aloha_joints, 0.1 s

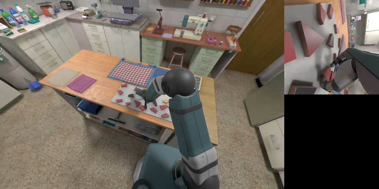R joints -40 42 114 -27 -51, 525 373 22, 60 -10 -80, 20 98 2, 30, tips 15 15 124, 15 78 125, 6 43 75. Torso joints 670. Base. Head 19 53. Camera 10 198 733, 57 20 -80, 33 -94 0
[-0.703, 0.727, 1.989, -0.476, -0.883, 0.32, 0.015, 0.015, 0.124, 0.015, 0.078, 0.125, 0.006, 0.043, 0.075, 0.670, 0.000, 0.000, 0.000, 0.337, 0.926]

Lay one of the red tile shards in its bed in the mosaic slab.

[-0.704, 0.726, 1.990, -0.477, -0.882, 0.30, 0.016, 0.018, 0.124, 0.015, 0.076, 0.125, 0.006, 0.043, 0.075, 0.670, 0.000, 0.000, 0.000, 0.337, 0.926]
